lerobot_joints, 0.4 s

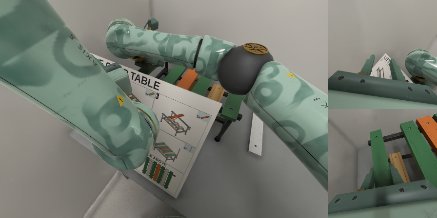R joints 103 -9 -90 57 83 -118 -45, 681 6 160, 61 -38 -69, -54 -84 -1, 40. L joints 162 -10 -132 138 127 -134 34, 458 164 295, 81 59 1, 59 -81 1, 43. Torso joints 211. Base. Camera 197 -3 459, 63 -3 -78, -4 -100 0
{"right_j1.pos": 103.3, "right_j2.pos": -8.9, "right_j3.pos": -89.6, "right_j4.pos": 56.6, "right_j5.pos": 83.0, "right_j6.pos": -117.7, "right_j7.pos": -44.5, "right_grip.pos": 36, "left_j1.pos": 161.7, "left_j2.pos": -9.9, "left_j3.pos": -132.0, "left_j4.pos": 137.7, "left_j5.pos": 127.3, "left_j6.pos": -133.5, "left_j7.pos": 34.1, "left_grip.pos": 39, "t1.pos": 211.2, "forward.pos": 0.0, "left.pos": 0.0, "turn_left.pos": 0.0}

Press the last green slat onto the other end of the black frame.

{"right_j1.pos": 102.2, "right_j2.pos": -9.1, "right_j3.pos": -90.0, "right_j4.pos": 55.8, "right_j5.pos": 82.7, "right_j6.pos": -116.3, "right_j7.pos": -45.3, "right_grip.pos": 0, "left_j1.pos": 161.7, "left_j2.pos": -9.5, "left_j3.pos": -131.9, "left_j4.pos": 137.6, "left_j5.pos": 127.1, "left_j6.pos": -133.7, "left_j7.pos": 33.7, "left_grip.pos": 39, "t1.pos": 209.4, "forward.pos": 0.0, "left.pos": 0.0, "turn_left.pos": 0.0}
